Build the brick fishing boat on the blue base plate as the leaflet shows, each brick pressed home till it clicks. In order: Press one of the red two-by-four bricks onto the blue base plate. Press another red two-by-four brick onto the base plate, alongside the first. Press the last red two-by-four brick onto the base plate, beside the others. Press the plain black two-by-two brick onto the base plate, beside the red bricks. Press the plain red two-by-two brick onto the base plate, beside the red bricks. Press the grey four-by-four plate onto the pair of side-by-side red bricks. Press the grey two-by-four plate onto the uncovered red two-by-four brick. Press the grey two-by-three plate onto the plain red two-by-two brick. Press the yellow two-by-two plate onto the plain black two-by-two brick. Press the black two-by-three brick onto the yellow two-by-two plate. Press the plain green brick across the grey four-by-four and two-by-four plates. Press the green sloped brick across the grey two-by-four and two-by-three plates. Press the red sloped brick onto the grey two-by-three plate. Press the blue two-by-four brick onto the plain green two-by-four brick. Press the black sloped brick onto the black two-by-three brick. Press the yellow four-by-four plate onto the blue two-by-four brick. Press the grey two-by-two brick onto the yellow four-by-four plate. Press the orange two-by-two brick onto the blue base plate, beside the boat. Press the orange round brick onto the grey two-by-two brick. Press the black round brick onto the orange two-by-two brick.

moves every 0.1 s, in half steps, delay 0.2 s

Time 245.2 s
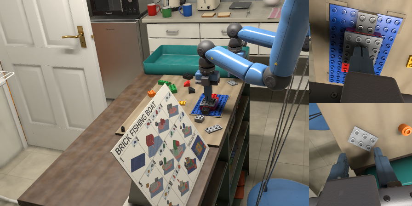C528 R581689655500600500414500551046e652639620 L539686595500600500407500538000e594640538

L500510500
L500514500
L500516500
L500522500
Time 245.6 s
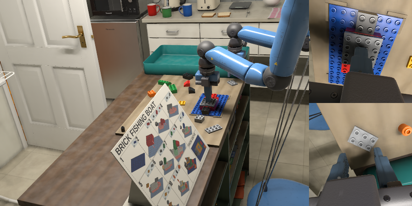C528 R581689655500600500414500551046e652639620 L539687595500600500407500538000e594640538

L500528500
L501532498
L501536498
hold
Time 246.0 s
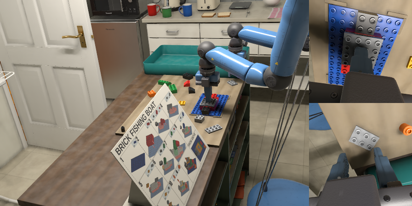C528 R582689655500600500414500551046e652639620 L539687595499600500407499538000e594640538

L501536498
hold
L500532500
L500518500
L501506498
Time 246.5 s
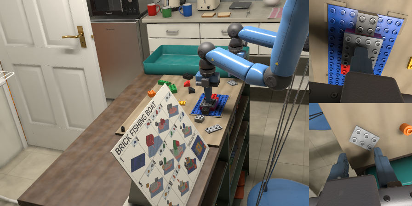C528 R582689655500600500414500551046e652639620 L539688595499600500407499538000e594640538

L500504500
L500502500
hold
hold
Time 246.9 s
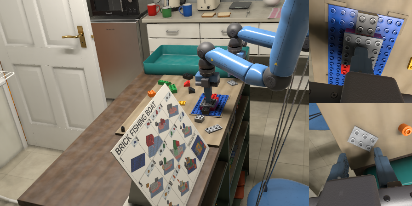C528 R581689655500600500414500551046e652639620 L539688595500600500407500538000e594640538

R491494495500466500500 L499486493500496500500
R485488490500432500500 L499468479500488500540
R482488486500418500500 L497468445500472500540
R484494487500414500500 L495480410500456500540
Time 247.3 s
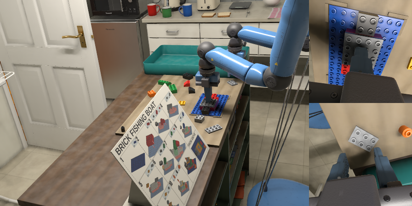C528 R580688654500600500406500535046e652639621 L539685593500600500407500536000e594640537

R489506490500420500500 L495494387500442500540
R495518493500434500500 L496504377500434500540
R497514496500460500500 L495514378500434500540
L494522389498442499533
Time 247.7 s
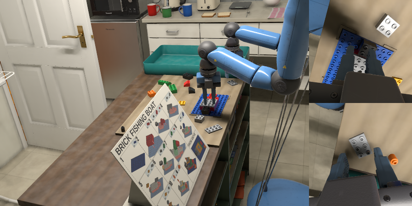C528 R577688652500600500403500475046e650640622 L538682573500600501400500499037e603642526

L495530421497460501500
L498534456497476501500
L498522481
hold
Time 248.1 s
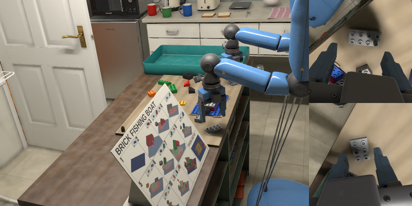C528 R577689652500600500407500464046e650640622 L537687552500600501407500463078e611641523

hold
hold
R500516500 L500518500
R500532500 L500534500
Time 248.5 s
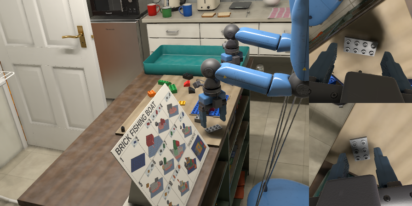C528 R577689652500600500407500464046e650640622 L537689551500600500408500461078e611641523

R501534498 L500534500500498500500
R500528500500500500460 L500528500500498500460
R500516500500500500460 L500516500500500500460
R502504501500500500460 L500504500500500500460
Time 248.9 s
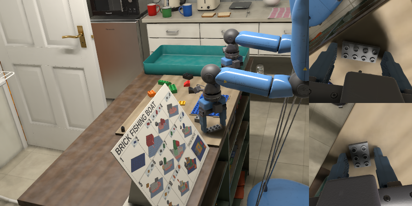C528 R577696652500600500407500464046e651640622 L537696551500600500408500460078e612641523

L500500500502500501460
R500500500500500500467 L500500500502500501490
L500500500500500500490
L500500500500500500490
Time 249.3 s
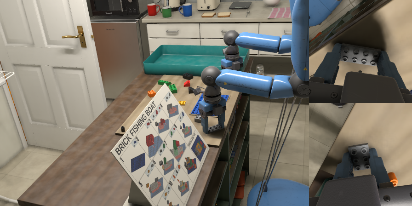C528 R577697652500600500407500464031e651640622 L537697551500600500408500460063e612641522

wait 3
R500498500 L502496501
R500486500 L501480507500504500500
R500472500 L502464519500510500500
R501462498 L507458553500522500500
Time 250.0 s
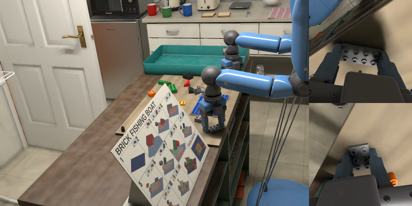C528 R577695652500600500407500464031e651640622 L537695551500600500408500461063e612641522

R500458500 L512460587498534499500
R502472501 L514468608498544499500
L515476620501552498500
R500500500 L515480624503556499500
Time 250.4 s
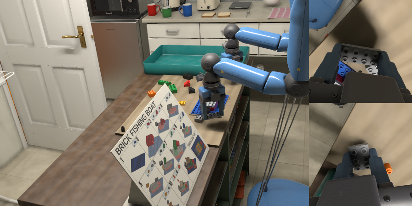C528 R577688652500600500407500464031e650640622 L539687568500600499401500484063e605642525

L516482623503554499500
L516488618500548500500
L514498608500542500500
L509516574503528499500
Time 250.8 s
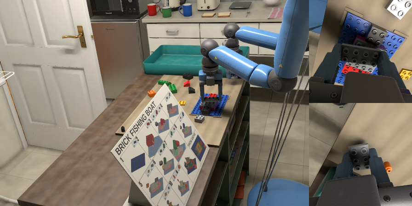C528 R577688652500600500407500464031e650640622 L542683595500600499403500524063e595640537

L505526539503516499500
L503520513
hold
hold
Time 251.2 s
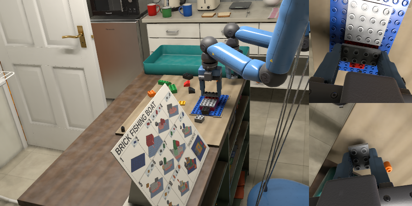C528 R577688652500600500407500464031e650640622 L544687606500600500408500538063e592639543

hold
hold
L499508502497500501500
L497514501
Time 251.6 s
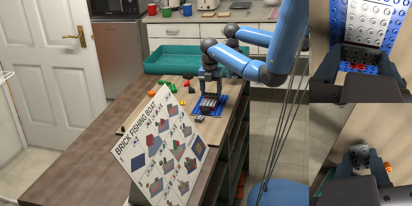C528 R577688652500600500407500464031e650640622 L544687606500600500407500538063e592639543

L498510499497500501500
L497504496
L499504497
L501506498
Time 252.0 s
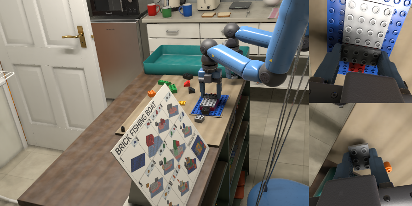C528 R577688652500600500407500464031e650640622 L543689606499600498407500538063e592638544

L500510500
L500516500
L500522500
L500528500
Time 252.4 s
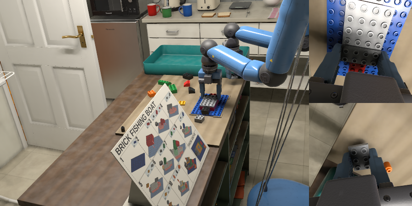C528 R577688651500600500407500464031e650640622 L543690606499600498407500538063e592638544

L500524500
L500522500
L500514500
L500504500
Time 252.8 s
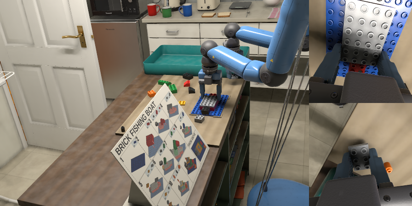C528 R577688651500600500407500464031e650640622 L543690606499600499407500538063e592638544

L500502500
hold
hold
L500502500498500499510
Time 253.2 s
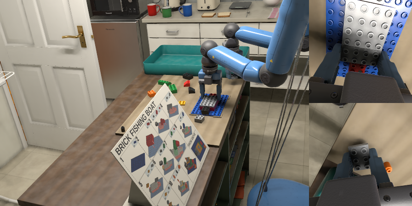C528 R577688652500600500407500464031e650640622 L543690606499600499407500538063e592639543

R499500502 L500502500498500499509
hold
hold
L500498500500500500500
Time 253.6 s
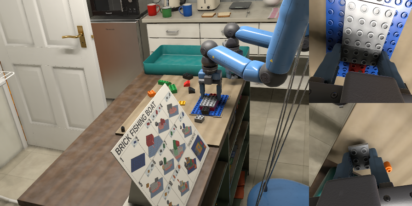C528 R577688652500600500407500464031e650640622 L543691606499600498407500538073e592639543

L500480500
L492464498500498500474
L463460492500496500500
R497500496 L429464486500492500500
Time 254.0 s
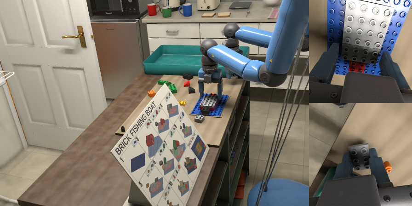C528 R577688652500600500407500464031e650640622 L543687606499600499407500537058e591638544

R484496483500508500500 L400476480501488498500
R468492466500518500500 L386488477501486498500
R450488440500532500500 L381494477502486501500
R434484419498546499500 L386496477502488501500
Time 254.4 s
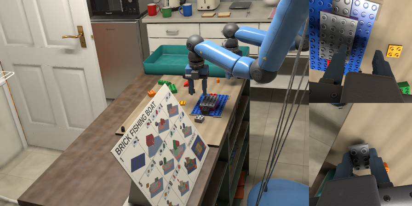C528 R574687648500600501405500470031e649640624 L523681601500600499404501529046e580635548

R425482410497558501500 L413496480502492501500
R424482407499562502500 L442496486499496502500
R428490409500558500500 L471498494499498502500
R434500419498550499500 L491498500
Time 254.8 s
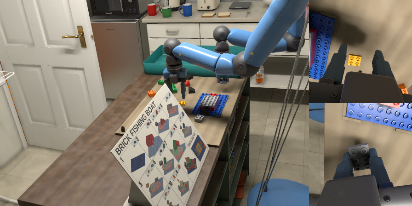C528 R558683629500600501401500511031e636642629 L503681597500600500403500523046e568629551

R456514446497534501500
R479524471499518502500
R492520489499508502500
hold
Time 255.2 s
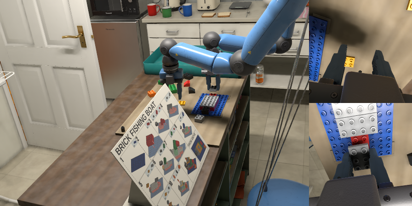C528 R548686616500600501407500537031e626641628 L501680597500600500403500523046e567628552

hold
hold
hold
R500508500
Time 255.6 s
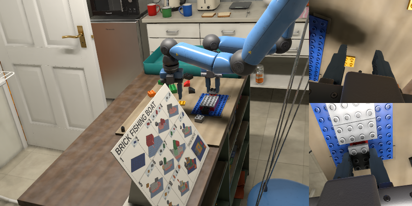C528 R548687616500600500407500538031e626641628 L502680597500600500403500523046e567628552

R500514500
R500510500
R498504499
R499504497
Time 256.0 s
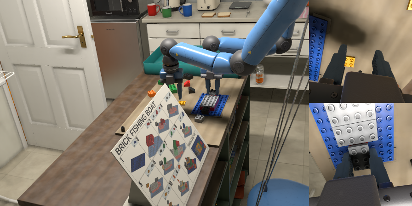C528 R547689616500600500407500538031e626641628 L502680597500600500403500523046e567628552

R501506498
R500508500
R502514501
R502518501
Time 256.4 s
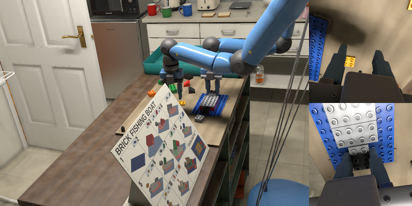C528 R547690615500600500407500538031e626641628 L502680597500600500403500523046e567628552

R502518501
R502520501
R502518501
R502512501
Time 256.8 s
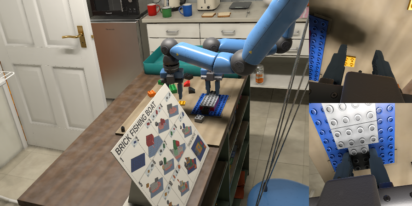C528 R547690615499600500407499538031e626641628 L502680597500600500403500523046e567628552

R502506501
R502504501
L500500500
hold
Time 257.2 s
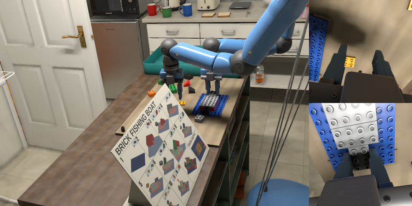C528 R547690615500600500407500538031e626641628 L502681597500600500403500523046e567628552

hold
R500504500501500498510
R500504500501500498509
hold
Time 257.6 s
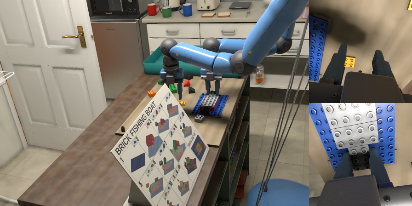C528 R547690615500600500407500538031e626641628 L502681597500600500403500523046e567628552

hold
R500498500
R502482501
R499466506
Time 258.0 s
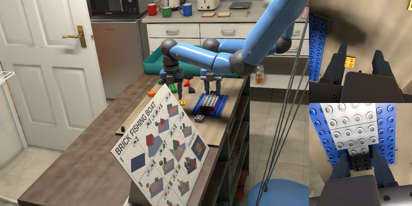C528 R547691615501600500407500538040e625641628 L502681597500600500403500523046e567628552

R491462527500502500500
R484468553500502500506
R475480579500502500500
R468492601500504500500 L501500503
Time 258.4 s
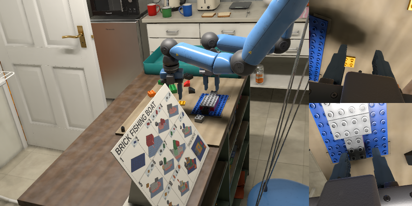C528 R545683621500600500408500538040e623641628 L502681597500600500403500523046e567628552

R467498609500504500500 L509506518
R467500609500504500500 L520512535
R467502609502504501500 L532520557
R467502609502504501500 L539528569
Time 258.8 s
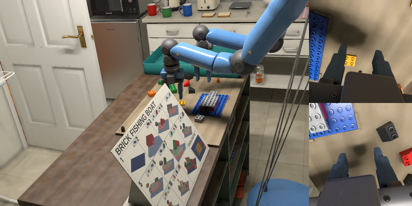C528 R538682644500600499409501541046e615640632 L504682601500600500403500523046e568628553

R467502609502504501500 L531532554
R466504606502504501500 L518532531
R466510602502504501500 L509520514
R471516591
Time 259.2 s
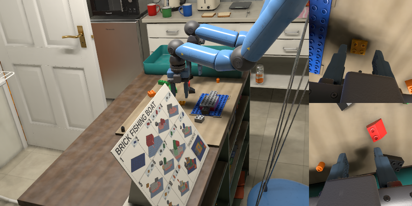C528 R530683668500600499410500544046e604636640 L510689612500600499403500523046e569626559

R480524561502502501500
R490530533
R496520512
hold
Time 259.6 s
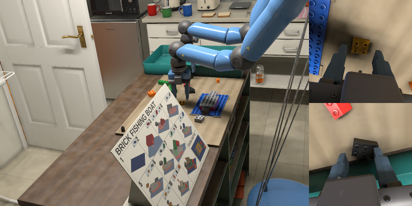C528 R526688683500600500411500545046e597632647 L510690613500600500403500523046e569626559

L500500500
hold
R500500500500504500516 L500502500
R498502499500520500500 L499516497
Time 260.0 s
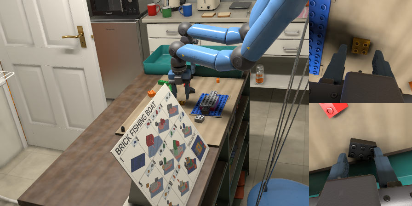C528 R526689683500600500411500545046e597632647 L510690613500600500403500523046e569626559

R496504498500538500500 L499530497
R495504497500546500500 L499530497500498500500
R495502497500544500500 L501524498500498500460
R498502499500526500500 L500514500500500500460
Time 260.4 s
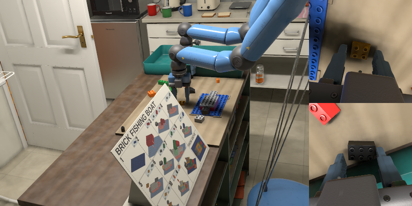C528 R525690683500600500424500565062e597632647 L510695612500600500402500522046e569626559

R500500500500508500500 L500504500500500500460
L500498500502500501500
L502500501502500501466
L500500500500500500500
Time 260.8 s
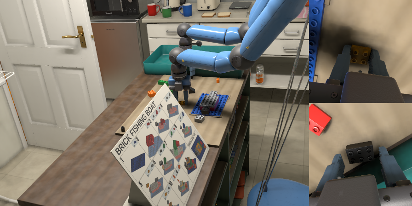C528 R524690683500600500433500574062e596632647 L510697612500600500402500522031e569626559

hold
hold
R500502500
R500510500
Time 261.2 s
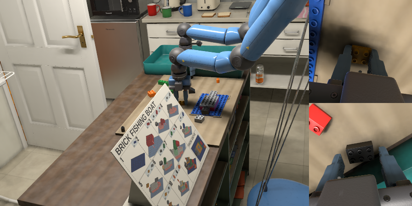C528 R524690683500600500433500574062e596632647 L510697612500600500402500522031e569626559

R501518498 L503496499
R501520498 L505480496
R500518500500500500460 L510464489500502500500
R502510501500500500460 L530456464500508500500
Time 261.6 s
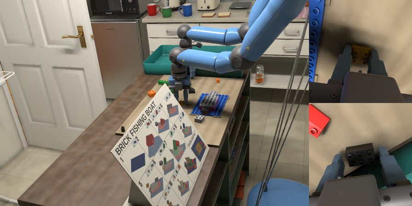C528 R524694683500600500433500574062e596632647 L510695612500600500402500522031e569627558

R502502501500500500460 L551456436500510500500
L566462419498512499500
R501496498500500500460 L573472411498514499500
R501498498500500500490 L569484414498514499500
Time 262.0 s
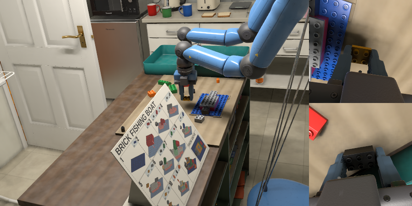C528 R524695683500600500433500574047e596631647 L520685600499600500404499529031e580635547

R500498500500500500490 L562496424499512497500
R500488500500500500490 L542514449499508497500
R499472502 L522526475498504499500
R500460500 L507518490
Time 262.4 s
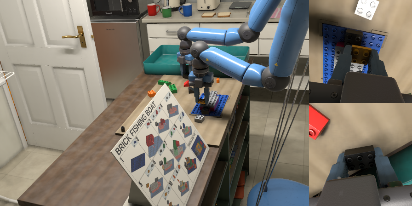C528 R525694683500600500433500574047e596632647 L533685585500600501407500537031e594640535

R500458500
R500474500 L500500500
R500490500
hold
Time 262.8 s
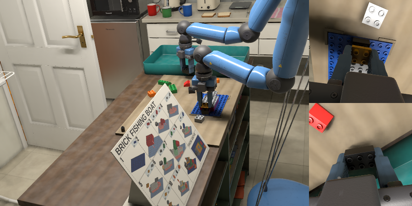C528 R524686683500600500433500574047e596632647 L534687583500600500407500538031e595641534

hold
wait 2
L501508498
L501514498
L500512500
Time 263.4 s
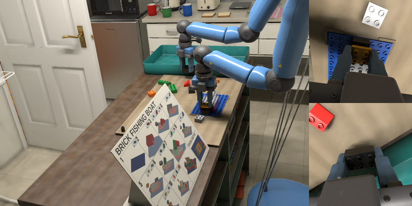C528 R524686683500600500433500574047e596631647 L534688583500600500407500538031e595641533

L501504503
L501502503
L500504500
L500508500
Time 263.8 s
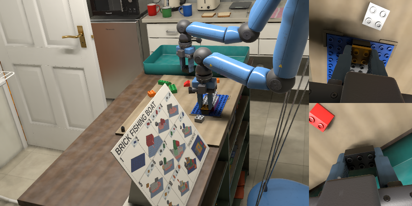C528 R524686683500600500433500574047e596631647 L534689584500600500407500538031e596641533

L500514500
L500518500
L500520500
L500518500
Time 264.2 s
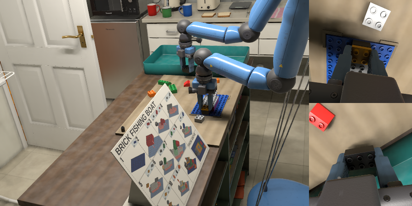C528 R525686683500600500433500574047e596631647 L534690584500600500407500537031e596640533

hold
L500512500
L500506500
L500504500
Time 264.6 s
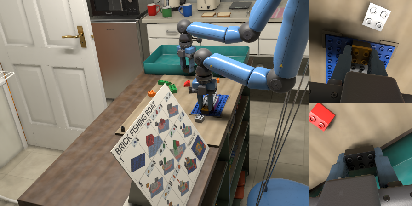C528 R525686683500600500433500574047e596631647 L534690584500600500407500537031e595641533

hold
hold
L500504500500500500510
L500504500500500500509
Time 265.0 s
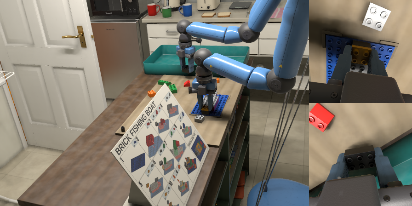C528 R525686683500600500433500574047e596632647 L534690584500600500407500537031e596641533

hold
hold
R500498496500502500500 L500496500
R502496479500506500500 L501482498
